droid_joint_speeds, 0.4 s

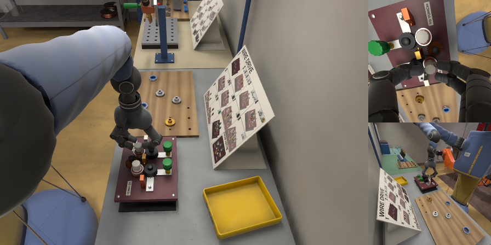R joints 120 40 -120 128 -69 12 26, 599 -191 104, 0 0 -100, -85 52 0, 23, tips 0 -24 158, 15 22 160, -15 22 160. Torso joints 608. Base. Camera 590 -725 730, 21 67 -71, 96 -29 1

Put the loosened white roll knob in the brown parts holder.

[-0.04, 0.02, 0.06, 0.00, -0.04, -0.01, 1.73, 0.92, 0.000, 0.013, 0.000, 0.000, -0.010, 0.000, 0.000, -0.013, 0.000, -0.001, 0.000, 0.000, 0.000]
